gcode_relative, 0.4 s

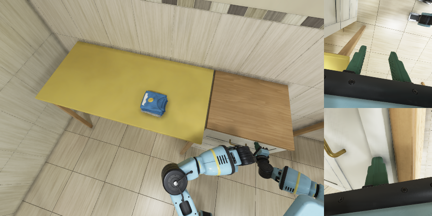R 695 -65 758, 88 0 -47, 47 1 88, 0. L 478 204 939, -1 0 -100, -100 0 1, 46. Base. Camera 308 508 1787, 41 13 -90, 29 -96 -1

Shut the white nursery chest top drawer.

T1 G91 G1 X-57.6 Y-1.7 Z8.0 A0.0 B3.6 C0.2 S24.0
M100 (base) 0.3 -0.1 0.0
